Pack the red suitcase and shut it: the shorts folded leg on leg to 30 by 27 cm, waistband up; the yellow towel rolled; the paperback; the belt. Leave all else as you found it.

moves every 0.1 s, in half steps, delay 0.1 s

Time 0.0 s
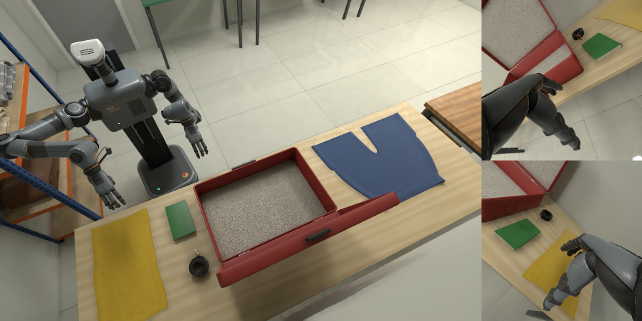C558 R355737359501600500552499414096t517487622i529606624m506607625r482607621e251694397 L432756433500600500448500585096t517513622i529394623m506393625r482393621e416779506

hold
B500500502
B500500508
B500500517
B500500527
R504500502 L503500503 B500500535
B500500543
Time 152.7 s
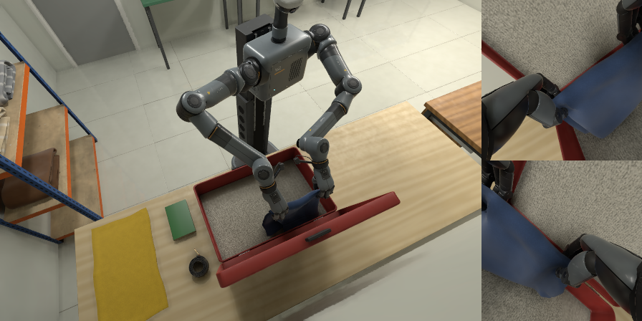C558 R530742340501600499550499413003t518542621i525562624m506562625r487556621e449655408 L574742362500600498461502592004t518459621i525439624m506438624r487443622e617689461

R485512536500502500500 L483512538
R485512536 L485512536
R485514534499500499500 L486514532
R486516532 L488518531499500499500
R488520531499500499500 L488520531
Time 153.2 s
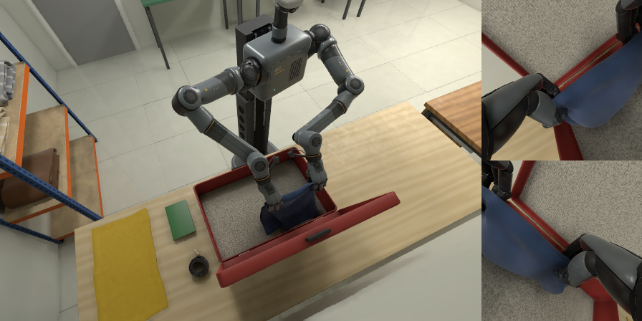C558 R526746350501600498549498413003t518542621i525562624m506562625r487556621e445653412 L570746371500600498461502592004t518459621i525439624m506438624r487443622e621693464

R489520529499500499500 L488520531499500499500
R489522527499500499500 L488522528499500499500
R489524527497500497500 L489524527497500500500
R488526528 L489528527496500498500e507510510
R489526527497500497500 L489526527
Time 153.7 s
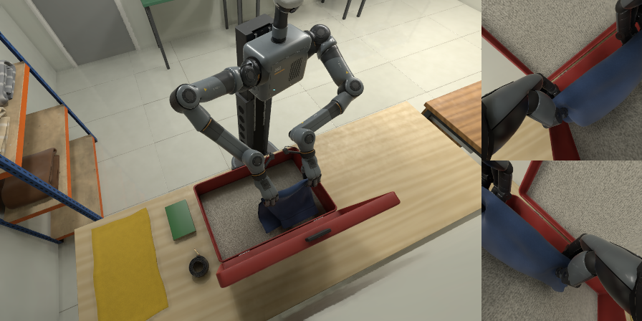C558 R523753357503600496549495413003t518542621i525562624m506562625r487556621e444653414 L567753378502600495461505592004t518459621i525439624m506438624r487443622e623698467

R492520521 L492522521499500499500
R494516514 L494516514
R498508507500500500500 L496508507
hold
hold
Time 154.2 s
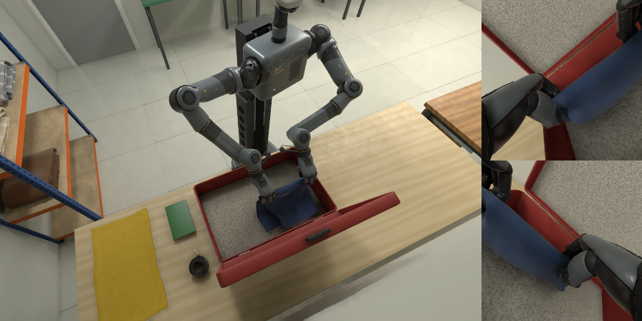C558 R522756360503600495549494413003t518542621i525562624m506562625r487556621e444653414 L566756382502600495461506592004t518459621i525439624m506438624r487443622e623699468

hold
hold
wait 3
R497504506497500500500 L500504506497500500500
R495510510 L497510511
R494518514497500497500 L494518517496500498500
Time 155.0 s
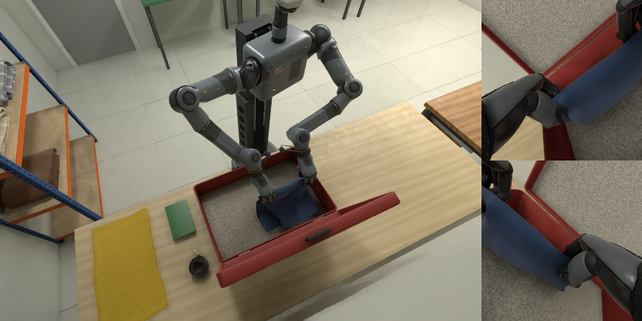C558 R521758361504600493549493413003t518542621i525562624m506562625r487556621e444654414 L565758383502600493461507592004t518459621i525439624m506438624r487443622e623700469

R491522517497500497500 L492524521
R491524520496500498500 L491526522496500498500
R492524521496500498500 L492524521496500498500
R492524521494500497500 L492526521496500498500
R490526521 L492526521496500498500
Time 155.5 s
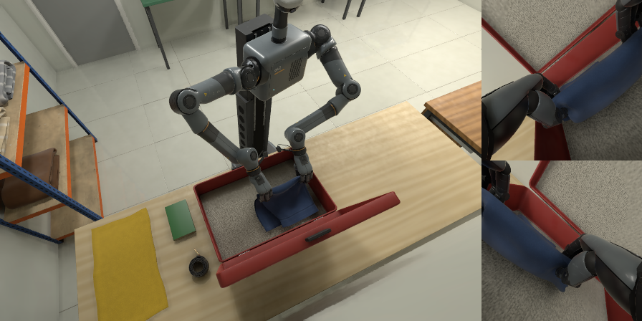C558 R519765367506599489549488414003t518542621i525562624m506562625r487556621e443657413 L563765388504599489461511591004t518459621i525439624m506438624r487443622e623704472

R490524521497500497500 L491526522496500498500
R491524520496500496500 L491524522496500498500e500508506
R492524521494500497500 L491524522496502498500
R492524521496500498500 L491524522494500497500
R491524522497500497500 L491526522
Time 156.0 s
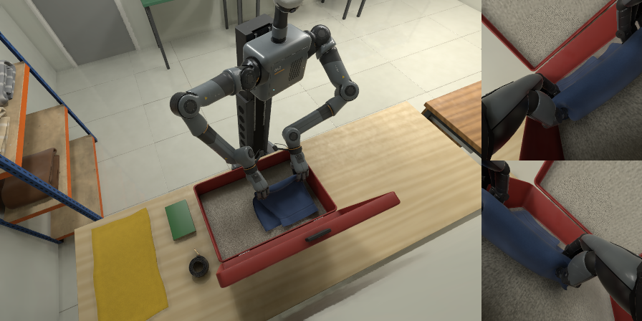C558 R517771372508599486549484414003t518543621i525562624m506562625r487556621e443660412 L561771394506599485462516591004t518459621i525439624m506438624r487443622e622708474

R491524522497500497500 L491526522496500498500
R491524522496500498500 L491524522496502498500
R490524521496500498500 L491524522496500498500
R492520518497500497500 L492520518496500498500
R494514514497500497500 L495514513
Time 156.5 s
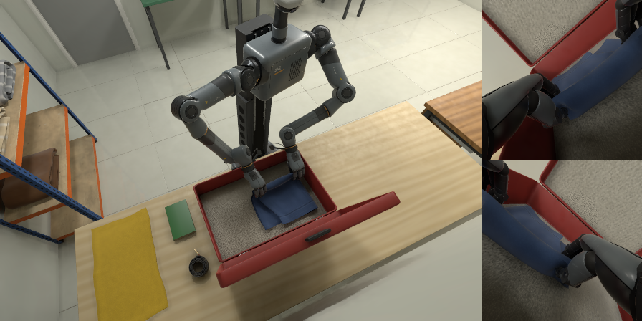C558 R514778377510598482549480415003t518543621i525562624m506562625r487556621e443665412 L559778399507598481462520590004t518459621i525439625m506438624r487442622e621712476

L497506506499500499500
hold
hold
hold
R499500501501500501500t503522490i499483494 L500500503501500501500
R498502504503500503500t503521490m500490496 L500502503504500502500t503476489i498519493
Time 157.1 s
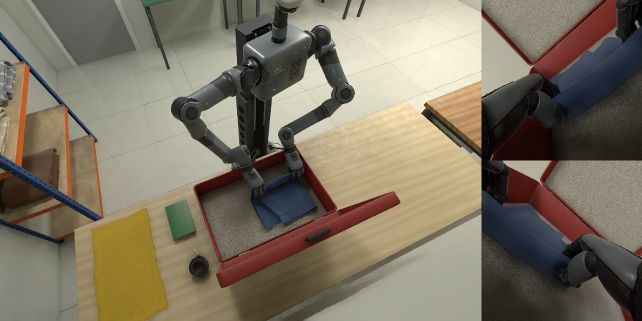C558 R514778378510598482549479415003t518543621i525562624m506562625r487556621e443666412 L558778400508598482462520590004t518459621i525439625m506438624r487442622e621713477

R498504507503500503500t502515494i499487496m500492497r500501500 L500504503504500502500t502483493i499515495m500508497r500501499
R498502507504500502500t500500499i500495498m500497498r500504500 L497502503504500502500t500499500i500506498m500503499r500497499
R497502506506500503500t499490502i500501500m500501499r499506500 L497500503504500502500t499509502i500499500m500499500r499495499
R497500506t499490502 L497500506504500502500t499511502r500495500
R498500507504500502500t499487502i500505500m500504500r499506500 L497500506504500502500t499512502i500495500m500496500r499494500e502494496
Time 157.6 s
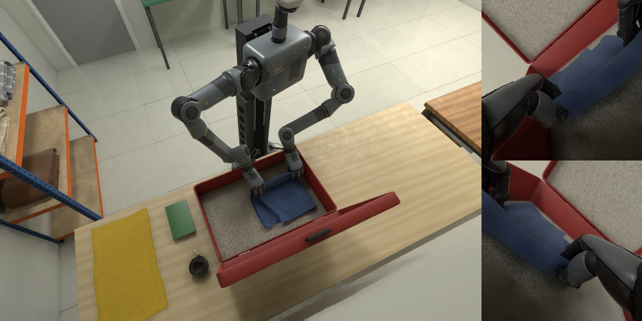C558 R513779379508599485549484414009t517536622i525562624m506562624r486561621e443665412 L558779400506599485462516591010t517464623i525438625m506437624r486439621e620713477

R498500507506500503500t500491501i500503500r500503500 L498500504504500502500t500509501i500497500m500498500r500497500
R497500506506500503500t500493500i500505500m500505500r500505500 L498500504504500502500t500507500i500495500m500496500r500495500
R497500506503500503500t500499500i500502500m500502500r500502500 L497500506506500503500t500501500i500498500m500498500r500498500
R498498507503500503500t500498500i500505500m500504500r500505500 L498500507506500503500t500502500i500495500m500495500r500495500
R498498507506500503500i500503500r500503500 L498500507506500503500t500501500i500497500m500497500r500497500
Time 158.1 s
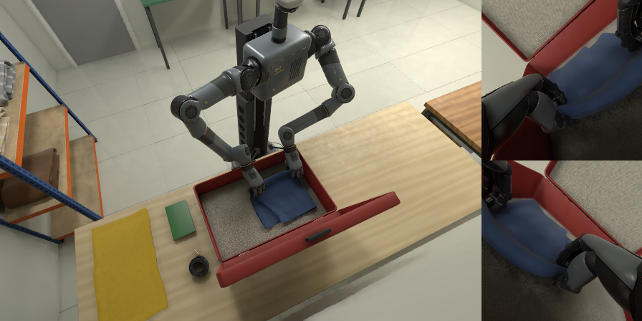C558 R512779381506599489549488414025t516525624i525567624m506567624r486567621e442664413 L557779402504599490462511592026t517475624i525433625m506433624r486433621e621712476

R498498507506500503500t500496500i500505500m500505500r499505500 L498498507504500502500t500504500i500495500m500495500r500495500
R497500508506500503500t500498500i500502500m500502500r500502500 L497498508504500502500t500501500i500499500m500499500r500498500
R497500508506500503500t500495500i500505500m500505500r500505500 L497500508506500503500t500505500i500495500m500495500r500495500
R497500508506500503500t500498500i500502500m500502500r500502500 L497500508506500503500t500502500i500498500m500498500r500498500
R497500508506500503500t500494500i501505500m500506500r499506500 L497498508506500503500t500506500i501494500m500494500r500495500
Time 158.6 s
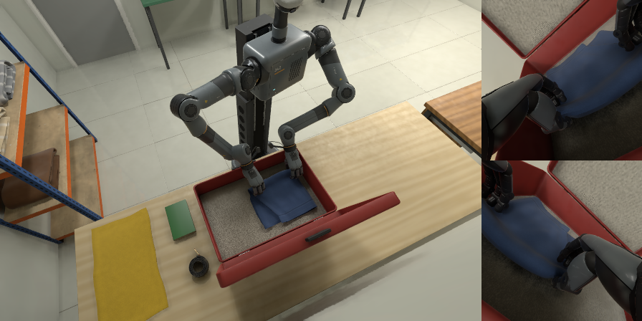C558 R511779384503600495550494413037t516520624i526574625m506574624r485574621e442663413 L556779404502600495461506592037t516480624i526427625m506426625r485426621e621712477

R495498510506500503500t500498500i500501500m500502500r500502500 L495498510507500502500t500501500i500499500m500499500r500499500
R495498510t500494500i501506500m500506500r499506500 L495500510t500506500i501494500m500494500r499494500
R497500508503500503500m500504500 L495500510504500502500m500496500
R498500507
R500498503501500501500i500501500 Li500499500r500499500
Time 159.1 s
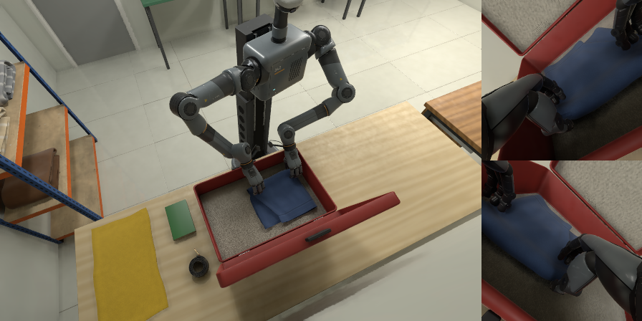C558 R511779386501600498550498413049t516514624i527580625m506580624r484580621e442661413 L555779407501600499461501592049t516486624i527420625m506420625r484420621e622713477

R500500500
hold
hold
hold
R500484500 L500484500
R500468500 L500466500
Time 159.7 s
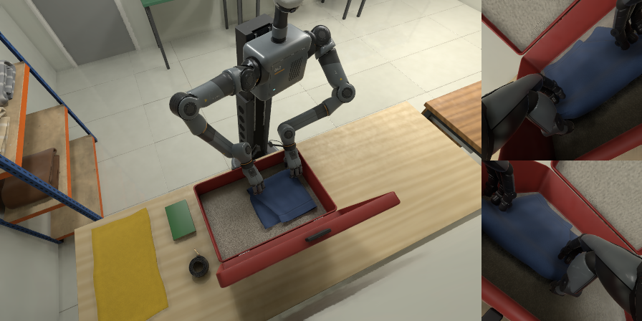C558 R511779386500600499550499413050t516514624i527580625m506580624r484580621e442660414 L555779407501600499461501592050t516486624i527420625m506420625r484420621e622712477

R500450500 L500448500e513480490
R501436499t501499500i500501500 L501438499i500499500m500499500r500499500e514476489
R504432496 L504432496e513476490
R507432493501500499500t500498500i500502500m500502500r500502500 L506432494t501502500i500498500m500498500r500498500e513476490
R512434489i500501500 L510434488m500499500r500499500e513476490
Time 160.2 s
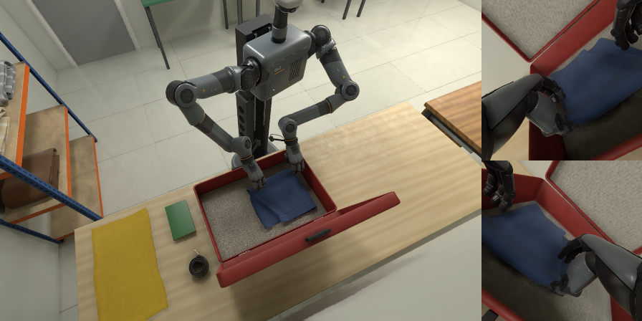C558 R511763385500600499550499413051t517513624i527581625m506580624r484580621e441646420 L556763406500600499461501592051t516487624i527419625m506419625r484419621e625707475

R516436485t500498500i500502500m500502500r500502500 L515434481t500502500i500498500m500498500r500498500e513474490
R519442482 L517440481
R517446481i500501500 L517446481t500501500
R516452482t500499500i500501500m500501500r500501500e521456510 L519452482t500502500i500499500m500499500r500499500
R517456483e538444502 L517454483
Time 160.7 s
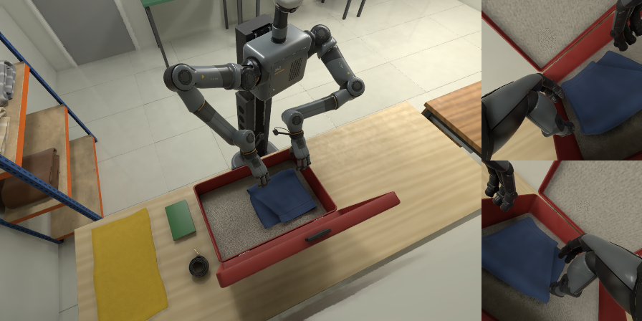C558 R516746380501600499549498413055t517511624i527583625m506583624r484583621e443635426 L560746401501600499461501592055t517489624i527417625m506417625r484417621e628701473

R519460488e544442500 L517456483t500501500
R524454485499498501500t500498500i500501500m500502500r500502500e547444505 L522454482t500501500i500499500m500499500r500498500
R529448481t500499500m500501500r500501500e549444511 L529446481r500499500
R529454484500500500500t500498500i500502500m500502500r500502500e544454511 L529450484t500502500i500498500m500498500r500499500
R523464486 L523460486t500501500r500499500
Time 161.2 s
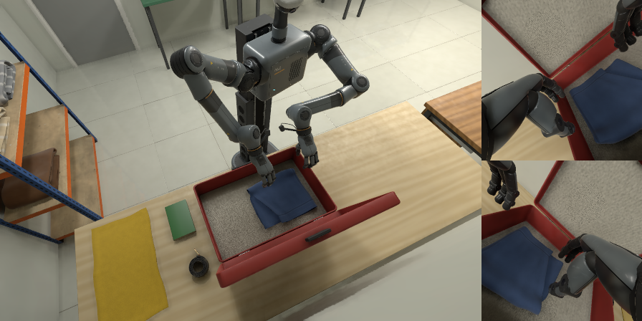C558 R522733375501600499550499413058t517509624i527584625m506584624r484584621e456621428 L567733396501600499461501592058t517491624i527416625m506416625r484416621e631695472

R514478492i500501500 L513478490i500499500
R504490496 L504492496
hold
R500500500 L500500500
hold
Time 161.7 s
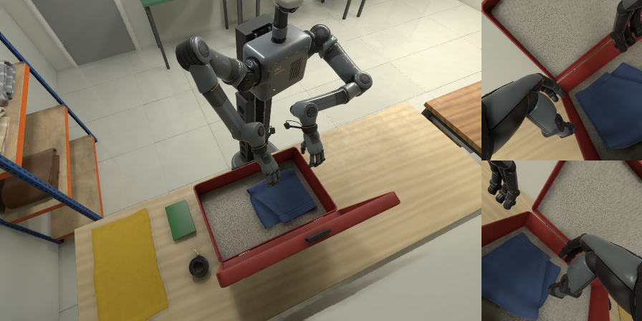C558 R524730374501600499549498413060t517509624i527585625m506585624r484585621e458618429 L568730395501600499461501592060t517491624i527415625m506415625r484415621e632694472

hold
B500500502
B500500509
B500500518
B500500529
